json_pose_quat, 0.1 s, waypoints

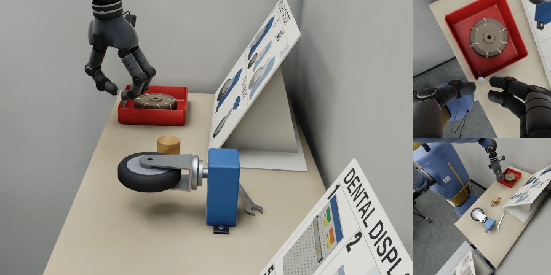R 516 251 74, 13 11 -99, 86 -51 6, 22, tips 0 -23 159, 15 22 160, -15 21 160. Base. Camera 655 -967 494, 4 92 -39, 100 -2 4
{"arm": {"position": [0.516, 0.251, 0.074], "rotation": [0.014, -0.865, -0.495, -0.081], "gripper": 0.022, "thumb": [0.000, -0.023, 0.159], "index": [0.015, 0.022, 0.160], "middle": [-0.015, 0.021, 0.160]}, "base": [0.000, 0.000, 0.000]}

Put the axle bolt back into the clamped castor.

{"arm": {"position": [0.517, 0.252, 0.052], "rotation": [0.021, -0.810, -0.579, -0.093], "middle": [-0.015, 0.022, 0.160]}}
